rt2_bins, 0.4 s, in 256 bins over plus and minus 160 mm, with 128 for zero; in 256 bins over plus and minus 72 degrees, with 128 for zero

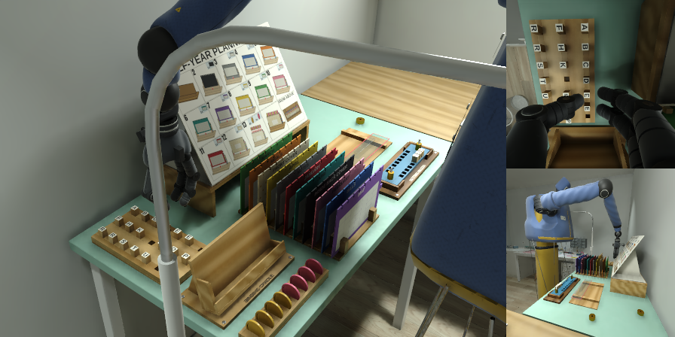R 722 167 116, -2 1 -100, 1 -100 -1, 20, tips 0 -22 176, 15 20 178, -15 20 178. Base. Camera -74 765 856, 56 -61 -56, -74 -67 0

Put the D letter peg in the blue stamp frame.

0 138 141 95 127 127 155 222 128 128 128 128 128 128 128 128 128 128 128 128
